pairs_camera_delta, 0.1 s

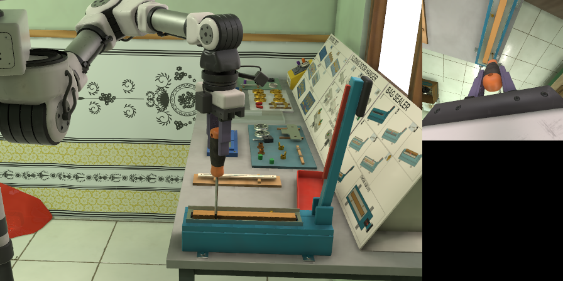R 14 11 1007, -2 94 35, 50 31 -81, 31. Base. Camera 1423, 1 -93 -36

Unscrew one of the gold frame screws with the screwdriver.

position x=-1 y=+2 z=+2 rotation rx=+0.4 ry=-29.4 rz=-11.2 grip=-10 | base forward=+0 left=+0 turn_left=+0.0
